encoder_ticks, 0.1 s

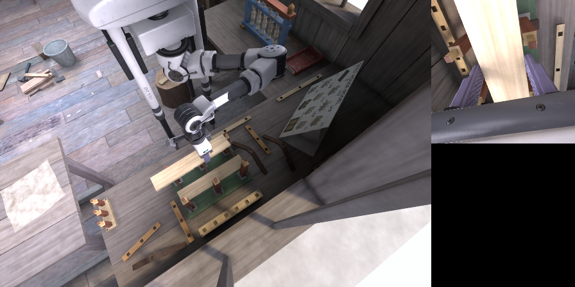R joints -51 100 74 134 76 95 4, 572 -96 274, 8 2 -100, -100 -2 -8, 58. Torso joints 666. Base. Camera 867 -170 956, -40 18 -90, 52 85 -6
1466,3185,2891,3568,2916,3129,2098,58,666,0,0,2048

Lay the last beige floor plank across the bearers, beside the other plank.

1417,3143,2960,3579,3000,3103,2151,48,666,0,0,2048
